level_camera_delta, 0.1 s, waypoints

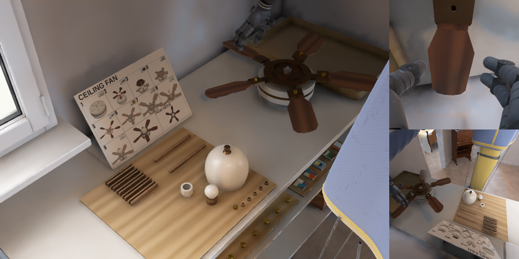R 204 1037 1735, -30 95 6, -74 -20 -64, 92, tips 0 -57 177, 15 57 178, -15 57 178. Base. Camera 1996, -2 66 75, 100 3 0

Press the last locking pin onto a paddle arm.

R500460451499500500477t500508500i500483491m500483492 B500500501
